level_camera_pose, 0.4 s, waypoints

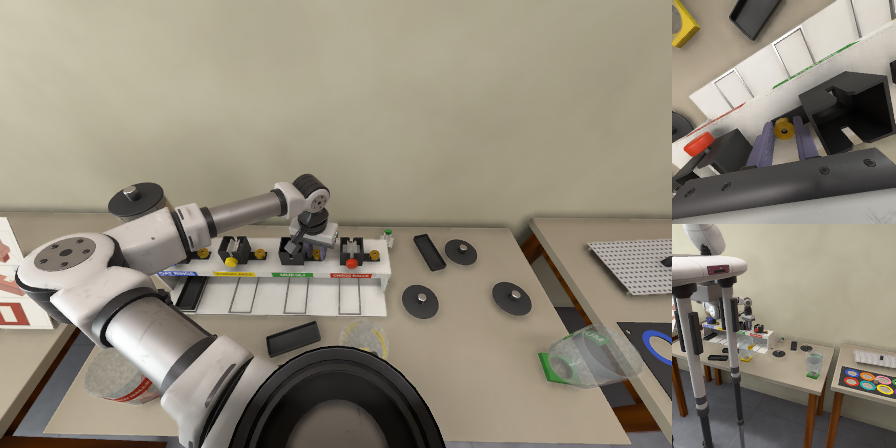R -53 581 402, 1 100 1, -96 0 28, 27. Base. Head 1 49. Camera 732, 0 75 66, 100 0 0
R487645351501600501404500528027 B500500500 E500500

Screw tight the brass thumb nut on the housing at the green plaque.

R487645351500600501404500529042
